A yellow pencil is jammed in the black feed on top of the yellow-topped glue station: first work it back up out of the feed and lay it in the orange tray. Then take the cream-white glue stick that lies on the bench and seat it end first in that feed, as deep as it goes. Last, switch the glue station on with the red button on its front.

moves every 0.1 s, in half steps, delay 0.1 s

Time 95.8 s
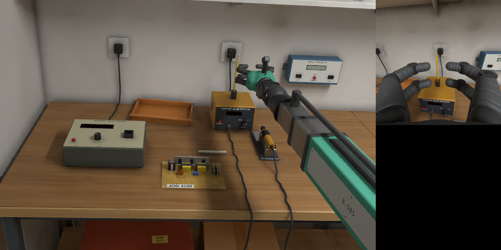C527 R562622592483502599599500517026t518479631i518521630m482521630r482479630e576622506

R500550500e500542500
R500548500e500542500
R500548500e500542500
R500546500e500542500
R500540500e500542500
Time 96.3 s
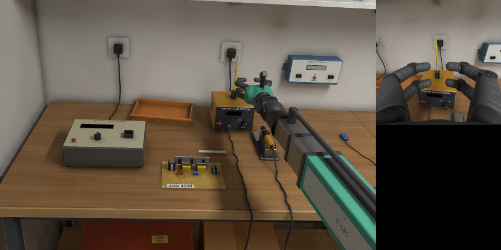C527 R562634592483502599599500517026t518479631i518521630m482521630r482479630e576635506

R500528500e500536500
R500514500e500516500
hold
hold
R494500520
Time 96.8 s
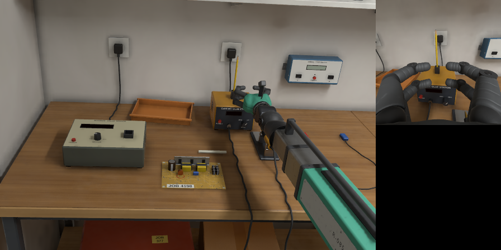C527 R562639592484500599599500516026t518479631i518521630m482521630r482479630e576639506

R489500542
R484500569
R480500585
R479500595
R480500593500500500500
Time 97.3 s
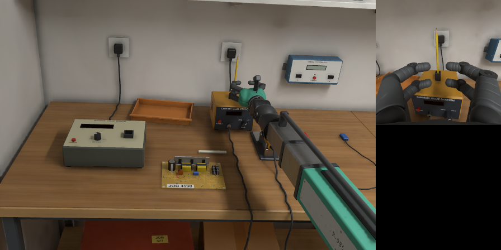C527 R558639608483500599599500517026t518479631i518521630m482521630r482479630e572639526

R482500577
R488500560
R491500543
R494500532
R496500519
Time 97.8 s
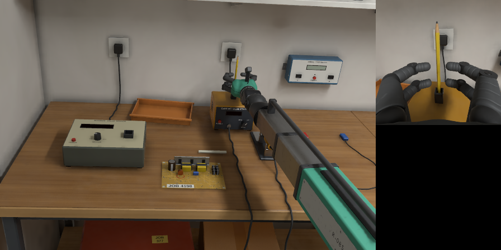C527 R554639626483500599599500517026t518479631i518521630m482521630r482479630e569639541

R499500510
hold
hold
R498500501
hold
R500500500
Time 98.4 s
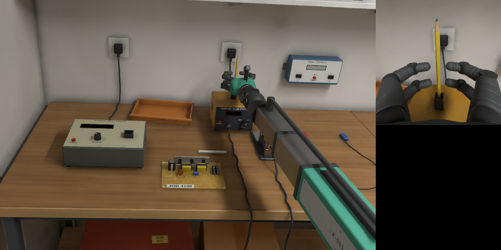C527 R554639628483500599599500517026t518479631i518521630m482521630r482479630e569639543

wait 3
Rt500505500i500495500m500495500r500505500
hold
Rt500504500i500495500m500495500r500505500
Rt500503500i500495500m500495500r500505500
Ri500495500m500495500r500505500
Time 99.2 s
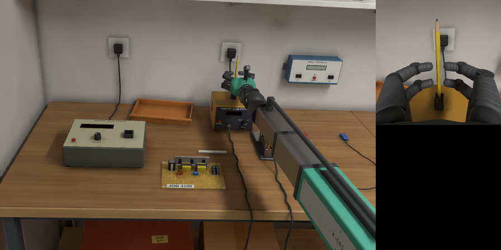C527 R554639628483500599599500517016t518484631i518516630m482516630r482484630e569639543

Rt500503500i500495500m500495500r500505500
Rt500503500i500495500m500495500r500505500
Rt500504500i500495500m500495500r500505500
Rt500504500i500495500m500495500r500502500
Rt500500499i500499499m500499499
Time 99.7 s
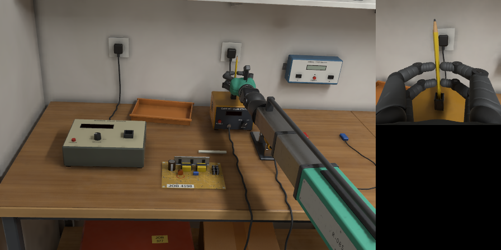C527 R554639628483500599599500517005t518488631i518510631m482510631r482489631e569639543

Rt500501498i500496497m500496497r500505497
hold
hold
Ri500498499r500504498
hold
